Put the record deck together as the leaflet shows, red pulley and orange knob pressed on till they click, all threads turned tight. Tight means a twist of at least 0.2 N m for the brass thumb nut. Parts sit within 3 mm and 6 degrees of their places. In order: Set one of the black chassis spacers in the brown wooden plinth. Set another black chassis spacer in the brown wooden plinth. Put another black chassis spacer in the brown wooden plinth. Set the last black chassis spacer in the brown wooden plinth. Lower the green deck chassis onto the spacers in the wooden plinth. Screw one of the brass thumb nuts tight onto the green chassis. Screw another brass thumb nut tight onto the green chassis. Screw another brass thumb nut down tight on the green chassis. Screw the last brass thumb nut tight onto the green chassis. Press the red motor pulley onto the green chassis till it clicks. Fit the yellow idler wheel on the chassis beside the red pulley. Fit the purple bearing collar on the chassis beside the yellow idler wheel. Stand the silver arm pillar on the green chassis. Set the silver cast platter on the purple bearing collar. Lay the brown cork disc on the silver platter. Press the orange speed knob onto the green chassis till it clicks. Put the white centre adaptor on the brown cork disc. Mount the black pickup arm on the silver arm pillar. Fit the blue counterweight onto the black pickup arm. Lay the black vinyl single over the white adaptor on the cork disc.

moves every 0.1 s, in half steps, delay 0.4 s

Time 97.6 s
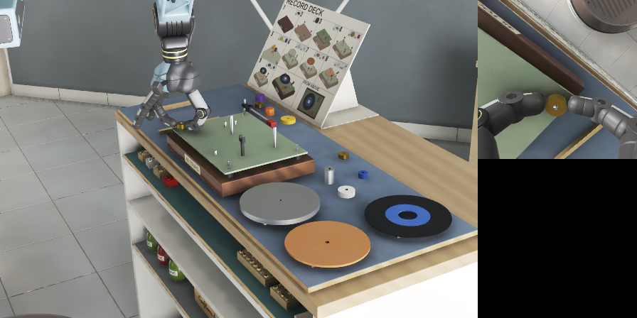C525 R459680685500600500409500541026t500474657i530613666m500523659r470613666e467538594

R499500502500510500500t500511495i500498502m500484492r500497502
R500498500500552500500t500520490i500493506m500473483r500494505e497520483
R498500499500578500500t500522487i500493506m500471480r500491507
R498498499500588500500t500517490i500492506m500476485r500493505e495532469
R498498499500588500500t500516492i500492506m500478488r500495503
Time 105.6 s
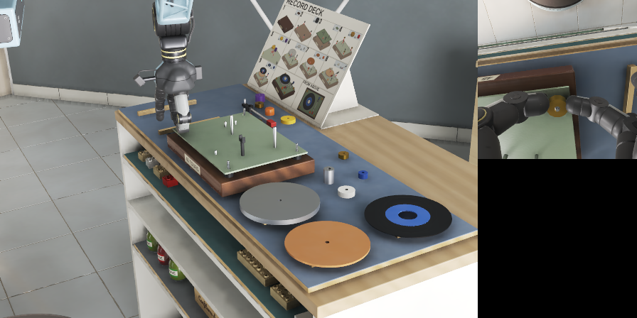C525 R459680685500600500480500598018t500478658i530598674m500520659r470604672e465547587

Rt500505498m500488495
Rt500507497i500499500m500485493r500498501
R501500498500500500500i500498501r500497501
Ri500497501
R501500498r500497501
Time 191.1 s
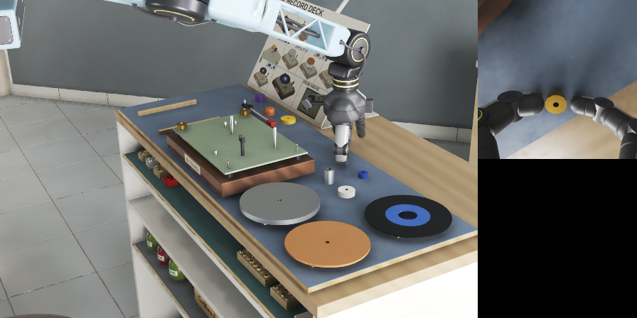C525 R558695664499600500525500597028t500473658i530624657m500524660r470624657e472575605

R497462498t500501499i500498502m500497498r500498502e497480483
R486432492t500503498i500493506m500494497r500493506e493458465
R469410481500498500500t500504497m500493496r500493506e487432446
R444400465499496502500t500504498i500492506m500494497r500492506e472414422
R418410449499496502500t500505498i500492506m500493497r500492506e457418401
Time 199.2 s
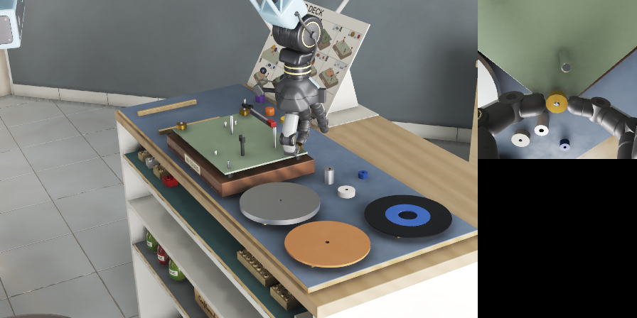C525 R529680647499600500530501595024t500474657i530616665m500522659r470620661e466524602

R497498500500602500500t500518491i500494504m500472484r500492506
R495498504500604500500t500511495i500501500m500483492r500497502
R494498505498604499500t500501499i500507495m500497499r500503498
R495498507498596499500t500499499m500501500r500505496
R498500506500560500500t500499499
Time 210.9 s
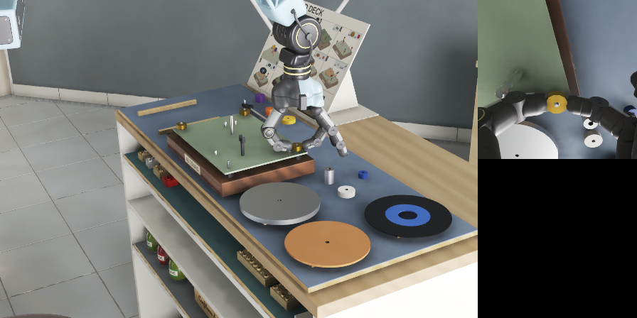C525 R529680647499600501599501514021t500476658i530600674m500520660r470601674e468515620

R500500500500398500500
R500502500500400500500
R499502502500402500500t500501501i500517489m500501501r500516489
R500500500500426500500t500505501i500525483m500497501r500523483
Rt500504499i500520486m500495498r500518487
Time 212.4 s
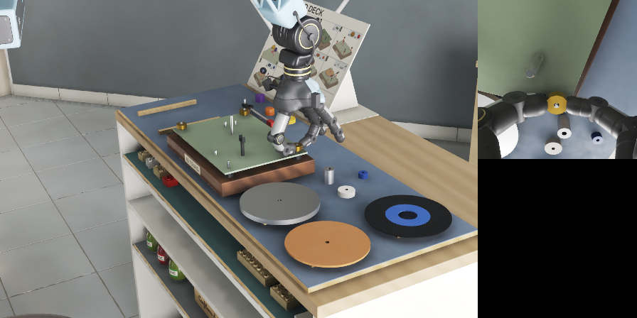C525 R529681647499600501581500558018t500477657i530613667m500519658r470612667e468518613

R500500500500416500500r500501499
R500500500500398500500
R500500500502396501500
R500500500502398501500
R501500498500402500500
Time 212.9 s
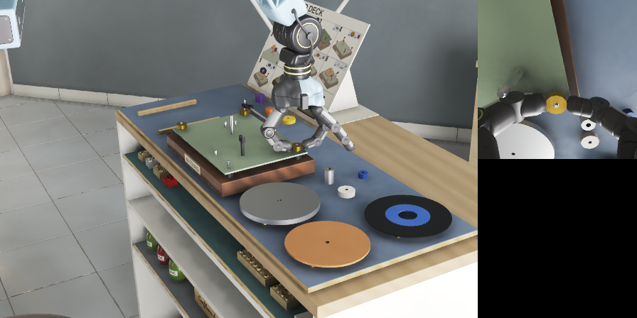C525 R529680647499600500596501526023t500475657i530618663m500520659r470616664e468516619

R500502500500420500500t500508498i500504496m500490497r500505496e495520462
R499502502500458500500t500516493i500499501m500478488r500500501
R500500500500506500500t500522488i500492506m500470480r500493505
R500500500500556500500t500518490i500492506m500473483r500492506
R500498500500588500500t500515493i500492506m500476488r500491506
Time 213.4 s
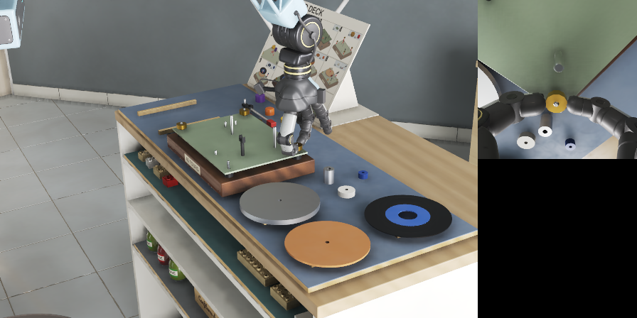C525 R529680647499600500537500593023t500474657i530618663m500521659r470617663e467521606

R500498500500600500500t500512495i500492505m500481491r500497502e504478542
R500498500500602500500t500510496i500494504m500485493r500502499
R500500500500602500500t500504498i500500499m500493497
R500500500498600499500t500500499i500505497m500499499r500504498e504480550
R502500501498572499500t500500499m500499499
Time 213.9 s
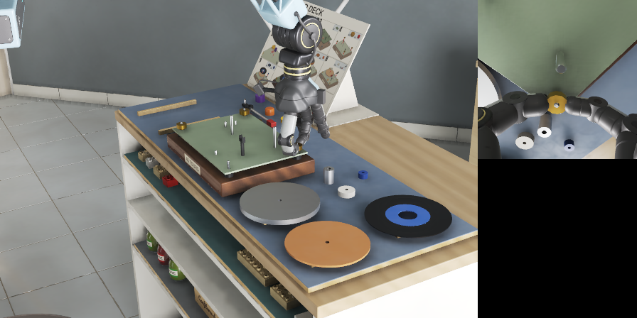C525 R529680647499600500552500586017t500478656i530611667m500518658r470607671e467520608

Rt500500499m500500499
R499500502500476500500t500500499
R499500502499426502500t500499499m500501499
R500500500499400502500
R500500500502396501500
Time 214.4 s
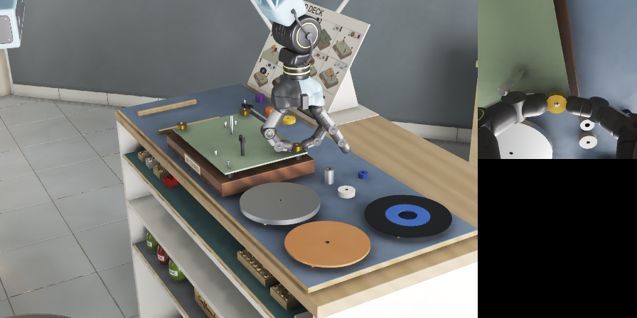C525 R529680647500600500598500518021t500476657i530611668m500520659r470607671e468515619

R500500500502398501500
R500500500500400500500e494526449
R500500500500412500500t500503501i500513489m500501502r500517487
R500502500500446500500t500501501m500502502
R500500500500490500500t500511497i500506495m500486494r500509493
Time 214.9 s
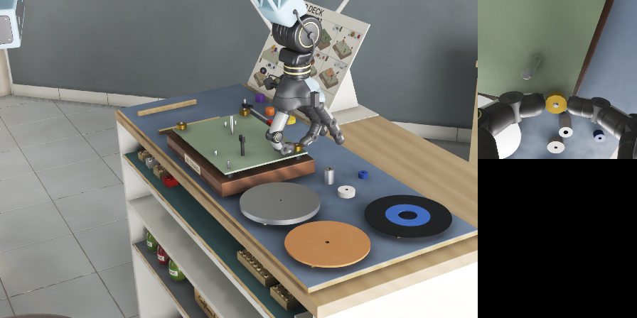C525 R529680647499600500572501569024t500474656i530612667m500521658r470608670e467519612

R500500503500542500500t500520490i500494505m500470482r500498501
R499500502500580500500t500521488i500492506m500469479r500492506
R499498502500598500500t500520489i500492506m500471481r500492506e504476542
R499498502500602500500t500519490i500493505m500474484r500493505
R500498500498604499500t500509496i500499501m500486494r500499501
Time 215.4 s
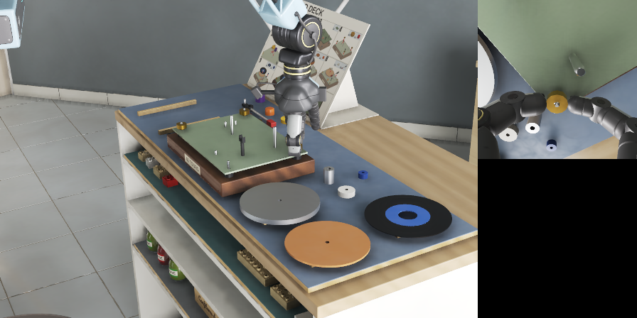C525 R529680647499600500521500598022t500476657i530622659m500521659r470622659e466523604

R500498500498604499500t500499500i500504497m500499500r500504497e504478550
R500498503500586500500m500499500r500505496
R500500500500546500500t500499499m500500499
R501500498500494500500m500500499
R500500500500442500500t500499499m500501499
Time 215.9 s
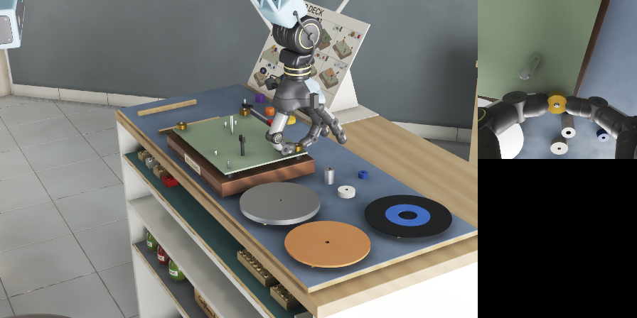C525 R529681647499600500586501551018t500478657i530612667m500519658r470613667e468517614

R500500500500410500500
R498500499500398500500
R500500500500398500500
R500500500500400500500t500501500m500499500e494526449
R500500500500404500500t500502501i500508494m500502502r500507494e493532444
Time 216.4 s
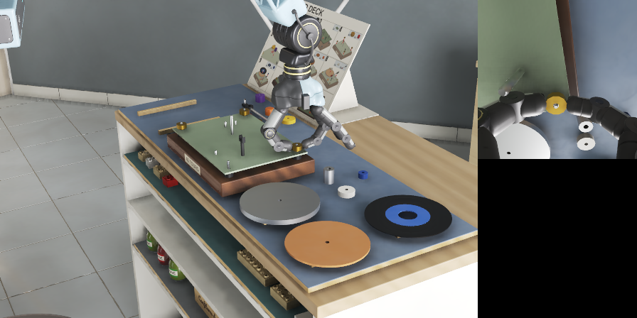C525 R529680647499600500595501532023t500475657i530617663m500520658r470617663e468516617

R498500499500432500500t500501501m500499502
R500500500t500507498i500504497m500492497r500504497
R499502502500522500500t500516492i500497502m500476486r500496504e504488522
R500502500500566500500t500523487i500492506m500467477r500492506
R500498500500592500500t500520489i500492506m500471481r500492506
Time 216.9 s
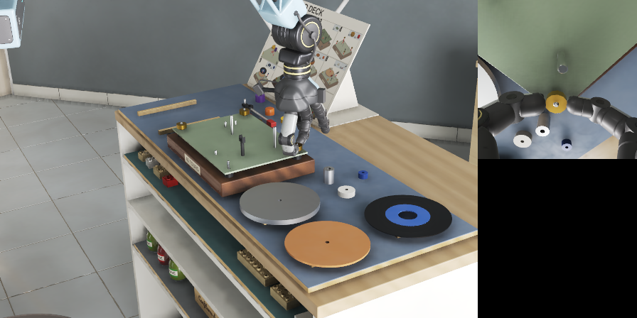C525 R529680647499600500533500594024t500474657i530619662m500521658r470619661e467522604

R499498502500602500500t500519490i500492506m500472483r500492506
R498498503500606500500t500517492i500492505m500476487r500492505
R498498503500608500500t500515493i500492505m500478489r500492505
R499498504500598500500t500513494i500492505m500481491r500492505
R499498504500562500500t500511495i500492505m500483492r500492505
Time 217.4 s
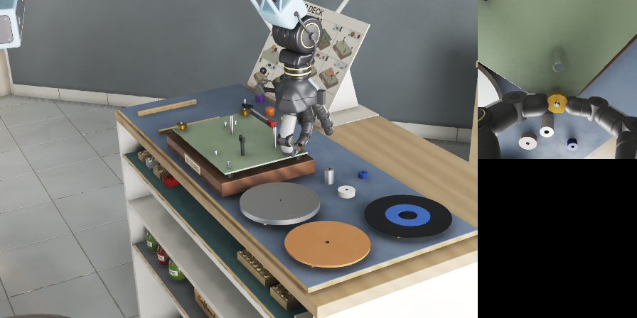C525 R529681646499600500555500583018t500478656i530617663m500519658r470616664e467520608

Rt500509495i500492505m500486493r500492505
Rt500508496i500491504m500488494r500491504
Rt500507497i500493504m500490495r500493503
R500500500i500495502m500491496r500495502
Rt500507497
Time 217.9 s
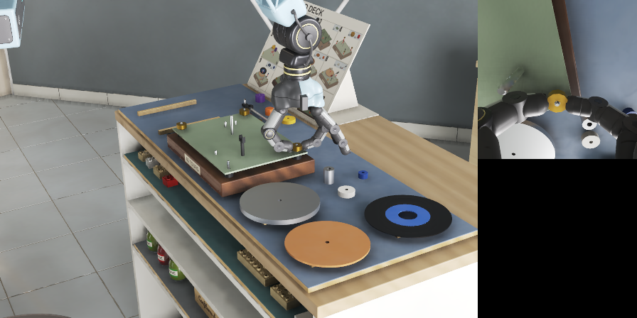C525 R529680646499600501599501516018t500478657i530605671m500519659r470605671e468515620

hold
hold
R500500500
hold
hold
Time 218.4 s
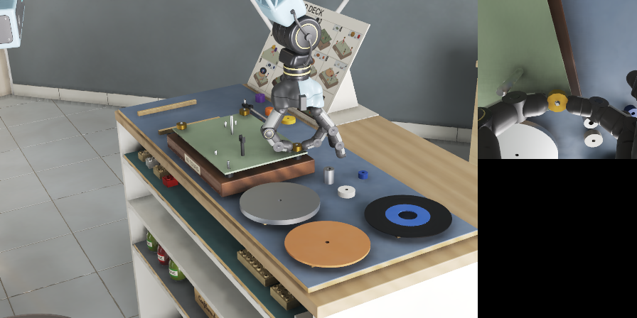C525 R529680646499600501599501515019t500477657i530595676m500520659r470595676e468515620

hold
R500500503t500506497m500491496
R501500506t500503499m500496499
R501500506t500499500m500499500
R501500506500494500500m500501500
R501500506500458500500
R500500503500418500500t500500499m500501500
R501500498500398500500t500499500m500502500
R501500498500396500500
R500502500500398500500t500499500e496524450
R500502500500402500500
R501500498500420500500t500501500i500530481m500497500r500530481
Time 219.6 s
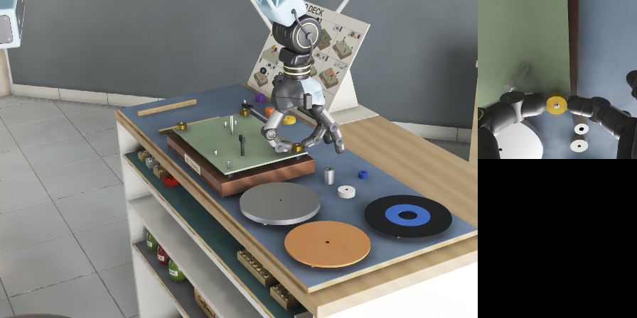C525 R529680647499600501590501543024t500475658i530595676m500521659r470595676e468516617

R500500500500458500500t500504499i500529482m500497499r500529482
R500500500500506500500t500511496i500517489m500485493r500517489
R500500500500556500500t500519491i500496502m500473484r500497502e502490518
R500498500500588500500t500521488i500492506m500470480r500492506
R500498500500600500500t500519490i500492506m500473483r500492506
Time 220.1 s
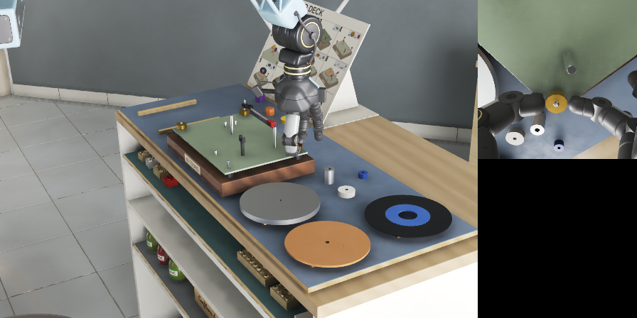C525 R529680647499600500525500597026t500474657i530602672m500523660r470602673e467522606

R500498500498602499500t500515493i500494504m500478488
R500496503498604499500t500505498i500500499m500491497r500501499e504478550
R500498503500602500500t500499500i500504497m500499500r500505497
R502498501500570500500m500500499
Rt500500499i500503498m500500499
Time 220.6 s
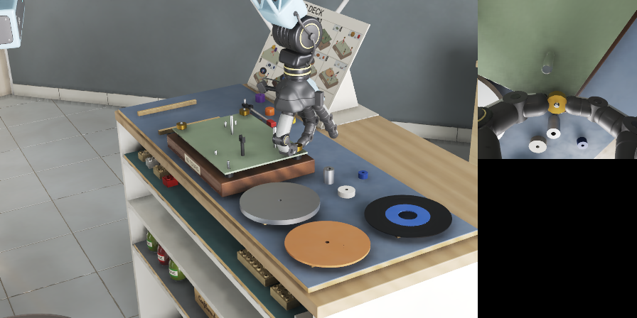C525 R529681647499600501567500574017t500478657i530613666m500519658r470613666e467519611

R499500502500470500500t500500499m500500499
R499500502500422500500t500500499m500501499
R498500499500398500500t500500499
R500500500500396500500
R500500500500398500500
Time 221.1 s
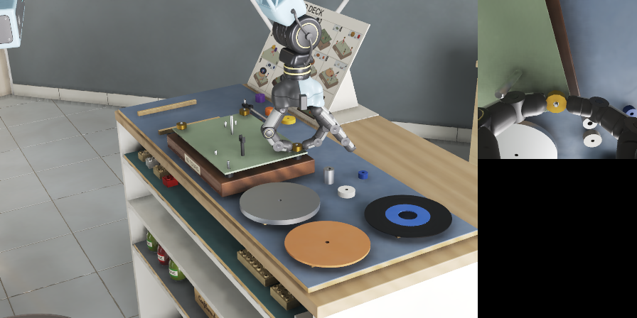C525 R529680647499600500599501515022t500475658i530615665m500520659r470617664e468515621

R500502500500400500500m500499500e496528450
R500500500500414500500t500501501i500510493m500500502r500508493
R500500500500452500500m500501501
R500500500500496500500t500509497i500503498m500488495r500504497
R500500500499546502500t500518491i500493506m500474485r500496503
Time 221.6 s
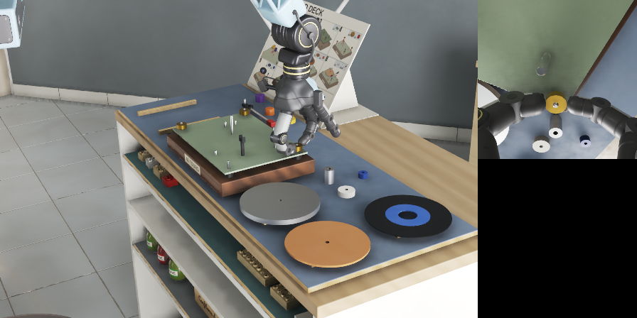C525 R529680647500600500564500577024t500474657i530615664m500521658r470617664e467519610

R500500500500582500500t500523487m500468479r500492507
R500498500500598500500t500519489i500492506m500472482r500491507e506480541
R499498502500602500500t500517492i500493505m500476487r500495504
R499498502500604500500t500508497i500499501m500488495r500501500
R500498503500606500500t500499500i500505497m500499500r500506496
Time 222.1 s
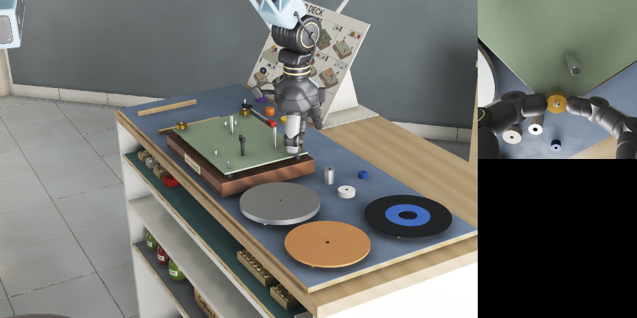C525 R529680647499600500533500594019t500477657i530621661m500519658r470621660e467521606

R500498503500580500500m500500499e502486538
R502500501t500499499m500500499
R500500500499480502500t500500499
R500500500500430500500t500499499m500501499r500500501
R500500500500404500500
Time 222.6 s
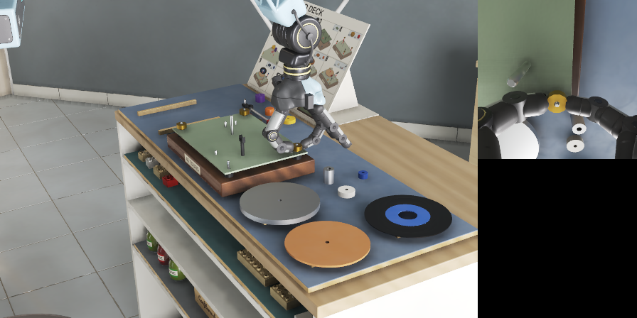C525 R529680647499600501595501530019t500477658i530615665m500519659r470614666e468516619

R500500497500396500500r500499500e495522445
R500500500500398500500r500502499
R500502500500400500500
R499500502500408500500t500502501i500509492m500501502r500512490
R500500500500442500500t500501501m500502502
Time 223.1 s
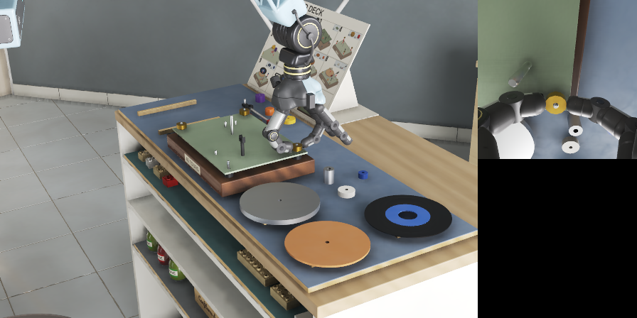C525 R529680647499600500585501553024t500474657i530616664m500521658r470616665e468517616

R500500500500486500500t500510497i500505495m500487495r500503497
R500500500500538500500t500519490i500499501m500472483r500497503e501496508
R499500502500576500500t500524486i500495504m500466476r500493506
R499498502500596500500t500521488i500493505m500470480r500492506
R499498502500602500500t500520490i500493505m500472484r500492506
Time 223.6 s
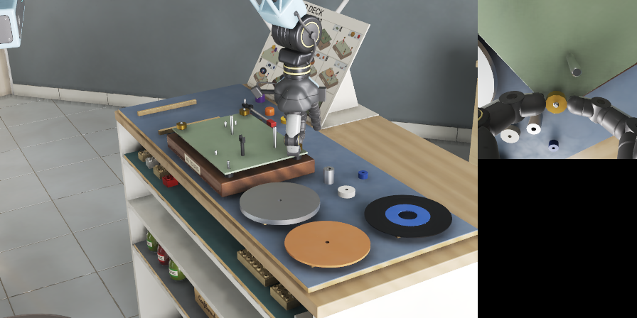C525 R529680647499600500521500598025t500474657i530620661m500522659r470623659e467522605

R498498503500606500500t500510495i500499501m500485493r500499501
R499498502500608500500t500500499i500505497m500499500r500506496e505480552
R500498503498588499500t500499500m500499500
R500498503498548499500m500500499
R500500503500496500500t500500499
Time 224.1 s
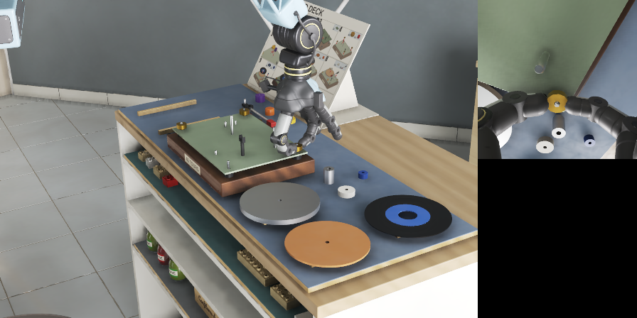C525 R529681646499600500574501568018t500478657i530613667m500519658r470614666e468519612

R499500502500442500500t500499499m500500499
R500500500500406500500e496518450
R500500500500396500500
R500500500500398500500
R500500500500400500500t500501499
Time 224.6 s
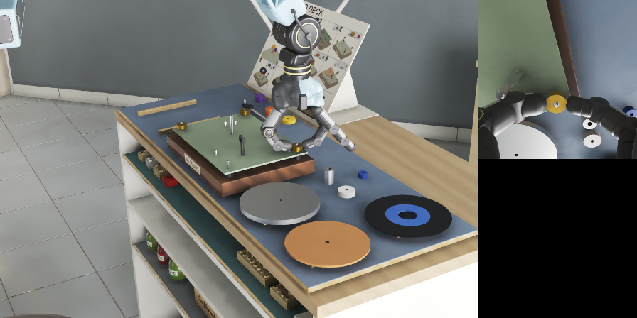C525 R529680647499600500598501519022t500475657i530616665m500520658r470618663e468515620

R500500500500404500500t500502501i500509492m500501502r500507494e495526452
R500500500500434500500m500499501
R500502500500476500500t500512496i500505496m500485493r500503497
R499500502500528500500t500519490i500499501m500471482r500496503
R499500502500570500500t500521488i500494505m500469479r500492506
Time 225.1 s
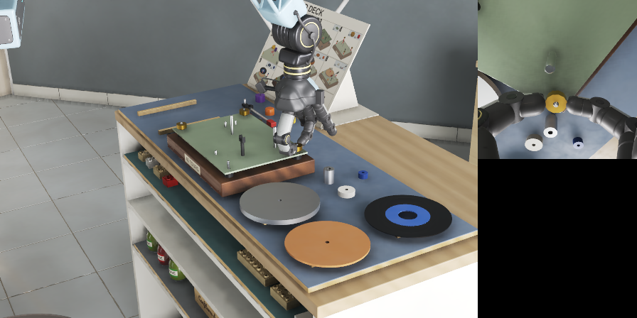C525 R529680647499600500547500588023t500474657i530616665m500520658r470618663e467520608

R499498502500594500500t500519491i500490508m500473484r500492506
R499498502500604500500t500515493i500490507m500478488r500492506e505478545
R499498502500606500500t500514493m500479489r500492505
R499498502500606500500t500513494i500496503m500481490r500492505
R499500502500596500500t500510495i500494503m500484492r500492505
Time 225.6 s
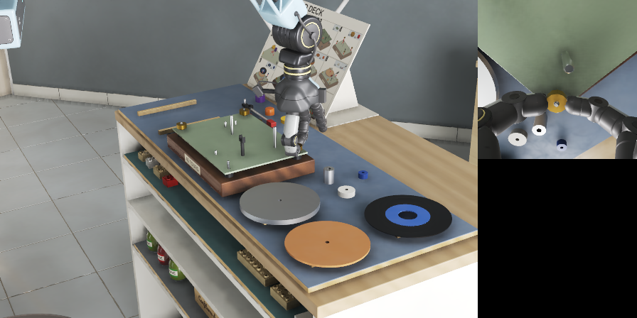C525 R529680647499600500541500591019t500477657i530618663m500519658r470619662e467521607

R499498504498558499500t500509496i500495503m500487494r500492505
Rt500508496i500498501m500488494r500492505
R500500503t500507497i500496502m500489495r500493504
Ri500497502
R500500500i500497501m500489495r500498501
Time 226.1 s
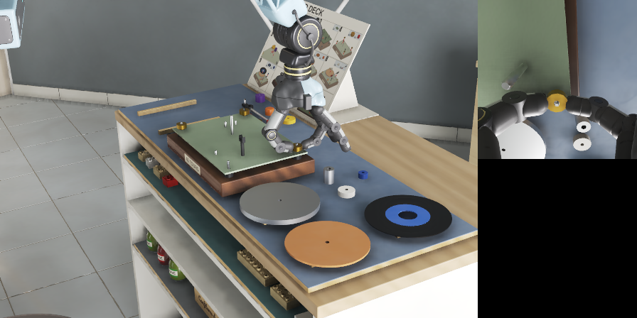C525 R529680646499600500595501531019t500477657i530608670m500519659r470607670e468516619

Ri500498501r500499500
hold
Ri500497501r500499500
R500500500i500498501r500498501
hold
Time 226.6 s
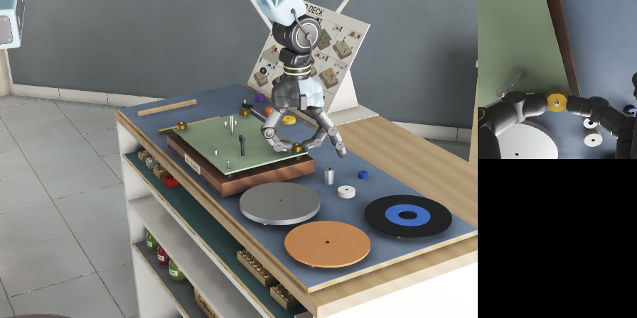C525 R529680646499600500599501515020t500477658i530600674m500520659r470597676e468515621

Ri500498501
hold
Rt500506498i500499500m500491496
R500500503t500503499i500501500m500496498
R499500504t500499500i500502499m500499500
Rm500501500
R500500503500498500500t500499500
R500500503502466501500m500501500
R500500503502424501500t500498500m500501500
R500502500500400500500t500498499
R501500498500396500500
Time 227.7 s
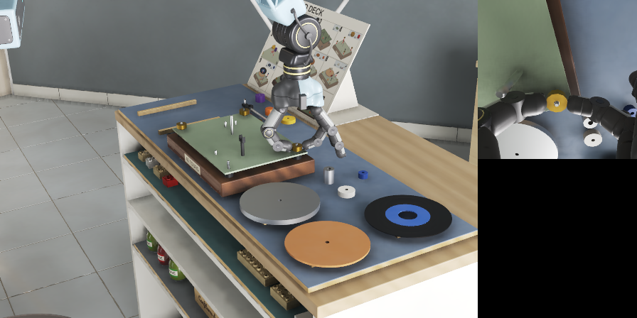C525 R529680646499600500599501515023t500475658i530598675m500521660r470595677e468515621

R498500499500400500500e495524448
R498500499500402500500t500501500i500506497m500501500r500507496
R500500500500414500500i500527482m500498500r500530480
R500500503500450500500t500505499i500524484m500494498r500527482
R502500501500496500500t500501500i500517487m500500501r500520486
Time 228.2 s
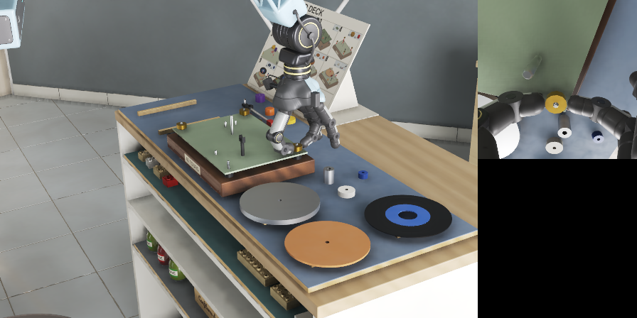C525 R529680647499600500570501571026t500473657i530598675m500522660r470595677e468518613

R500500497500546500500t500501500m500499500
R500500500500582500500t500508497i500499500m500487494r500498502e502482528
R500500500500598500500t500515493i500495504m500476486r500493506
R500500500500602500500t500516492i500495504m500476485
R500498500500604500500t500506497i500501499m500490495r500501500
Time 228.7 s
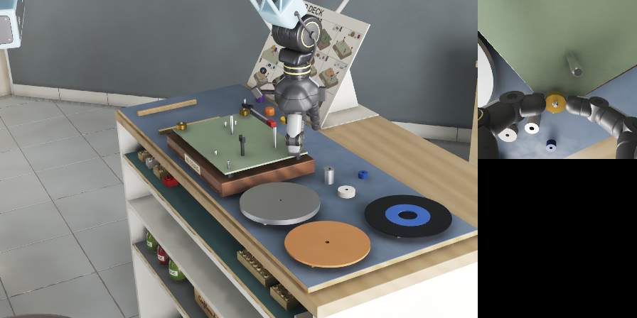C525 R529680647499600500522500597022t500475657i530623659m500520659r470622659e467522605

R500498500498606499500t500498501i500507494m500502501r500505496
R500498500498580499500
R500498500500536500500t500498500m500502500
R499500502500480500500t500498500i500505496m500502500e498506482
R498500499500430500500
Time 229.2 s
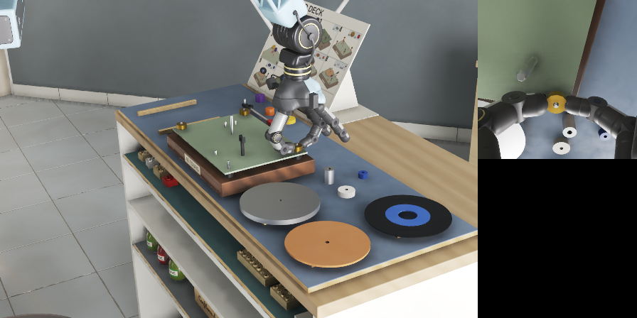C525 R529681647499600500588501548018t500477657i530614666m500518659r470620662e468517616

R500500500500402500500
R500500500500396500500i500503498m500502500r500501499
R500502500500398500500t500501500i500502498
R500500500502400501500t500501500
R500500500502408501500t500503500i500503497m500498500
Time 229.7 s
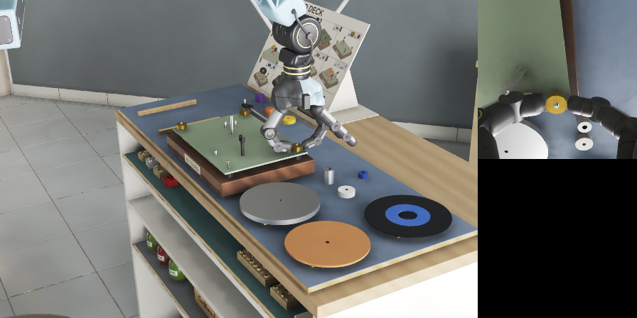C525 R529680647499600500593501536025t500474657i530620661m500522660r470624658e468516618

R500500500500444500500t500501500m500499500e496516470
R499500502500486500500t500507498i500502498m500490496r500499500
R500500500500538500500t500515493i500499501m500477487r500497503
R500500500500576500500t500522487i500495504m500468478r500494505
R500498500498596499500t500519489i500493506m500471481r500493505
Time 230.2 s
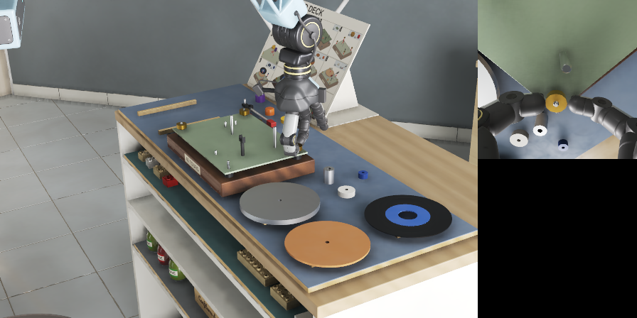C525 R529680647499600500529500596026t500474657i530621660m500523660r470623658e467522606

R500498500498602499500t500519491i500492506m500473484r500492506e504476547
R502496501500604500500t500509496i500498501m500485493r500499501
R502496501500604500500t500499500i500505496m500499500r500505496
R502498501500586500500i500507495m500500499
R499498502500546500500t500500499i500507495m500500499
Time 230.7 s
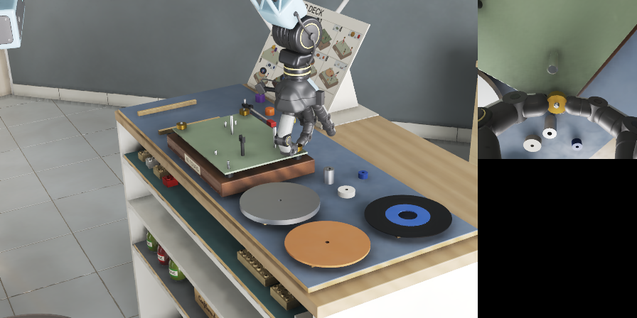C525 R529681647499600500561500579017t500478656i530617664m500518658r470616664e467519610

R500500500500494500500t500500499i500505496m500500499
R500500500500440500500t500500499m500500499
R500500500500406500500
R498500499500396500500e496522443
R498500499500396500500
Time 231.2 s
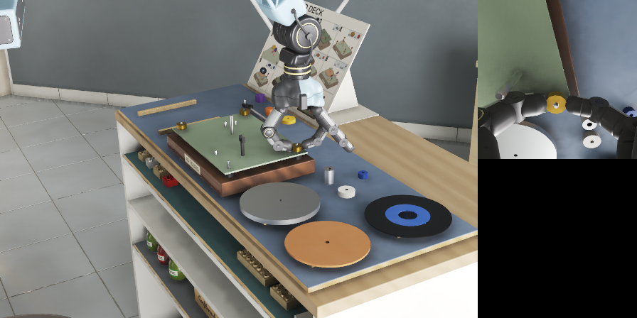C525 R529680647499600500599501514021t500475657i530616665m500520659r470614666e468515620

R500502500500400500500t500500499
R502502501500404500500t500502500i500508493m500499501r500511491
R500500500500434500500t500511496i500505495m500486494r500508493
R500500500500476500500t500519491i500501499m500473484r500503498
R500500500500528500500t500522488i500495504m500469479r500495504
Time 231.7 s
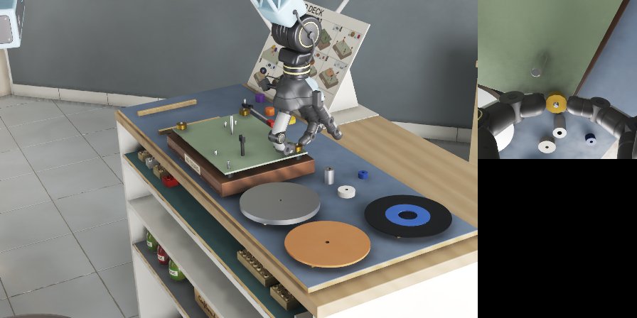C525 R529680647499600500563500578023t500475657i530617664m500521658r470614666e467519610

R500500500500570500500t500519490i500494505m500472482r500493505e503488524
R500500500500594500500t500517492i500494504m500474485r500493505
R500500500500602500500t500515493i500496503m500477487r500492505
R502500501500604500500t500509496i500499501m500486493r500497502
R502500501500604500500t500501499i500502498m500497499r500503498
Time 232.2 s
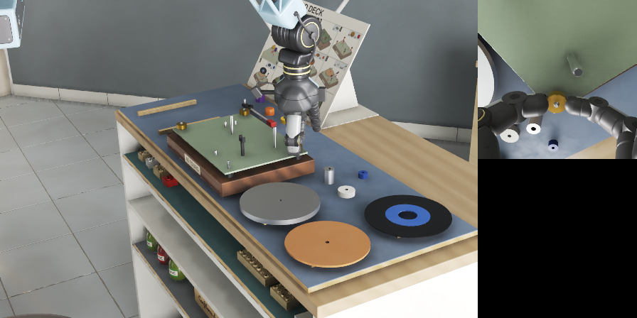C525 R529680647499600500528500596018t500478656i530616665m500519658r470618663e467521606

R502500501500592500500t500499500i500502498m500499500r500505497e504486542
R502502501500556500500i500503498m500501500
R500502500500506500500t500499500
R500502500500452500500m500501499
R500502500500414500500t500499499m500501499
